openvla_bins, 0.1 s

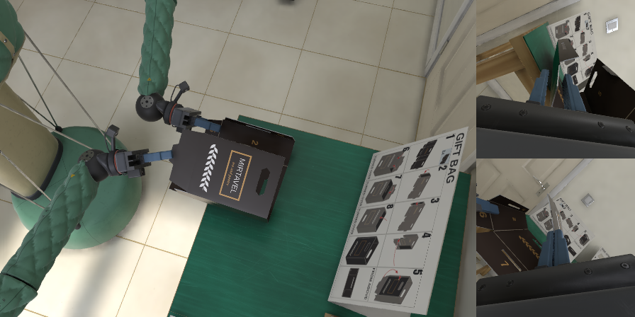R -177 -10 1166, 97 -14 -20, -19 8 -98, 1. L -57 -88 1292, 94 30 -17, -22 13 -97, 24. Base. Camera 1969, -4 -40 -91

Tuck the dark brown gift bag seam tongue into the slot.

128 128 128 128 128 128 0 130 129 127 127 128 127 0 128 128 128
